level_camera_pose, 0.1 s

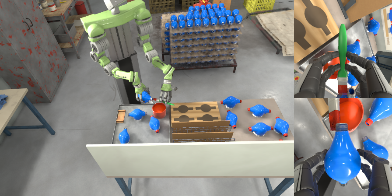R -173 1236 1172, 20 98 7, -52 17 -84, 69, tips 19 -43 146, 18 42 146, -18 41 146, -18 -43 147. L -4 1226 1088, -20 81 -55, -54 -56 -63, 12, tips 18 12 146, 18 -16 146, -18 -12 146, -18 10 145. Base. Camera 1396, -9 73 68, 99 12 0
R457809543520598507448517416069t500500500i500500500m500500500r500500500 L499806522480581445446444437012t500500500i500500500m500500500r500500500 B500500500

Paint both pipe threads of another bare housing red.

R457809543520598507448517416055t500535491i502448480m502449480r502555479 L499807520480581444447444437000t500468480i500546467m500544467r500458469
